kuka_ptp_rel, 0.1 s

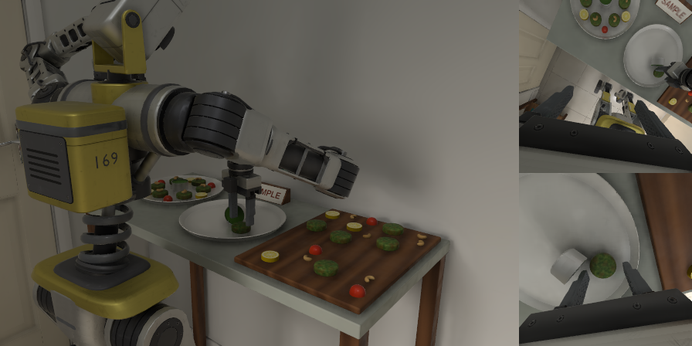R joints 62 23 -78 110 -114 99 -81, 356 -40 47, 0 0 -100, -29 -96 0, 61. L joints 125 64 -70 140 -47 108 -83, 218 218 331, 14 3 -99, 20 -98 0, 110. Torso joints 453. Base. Camera -491 -677 462, 79 54 -27, 56 -83 0

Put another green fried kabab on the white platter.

R: PTP_REL {A1 0.69, A2 3.97, A3 0.12, A4 3.45, A5 1.49, A6 -0.34, A7 0.49}
L: PTP_REL {A1 -0.13, A2 0.23, A3 -0.02, A4 0.15, A5 -0.13, A6 -0.05, A7 -0.14}
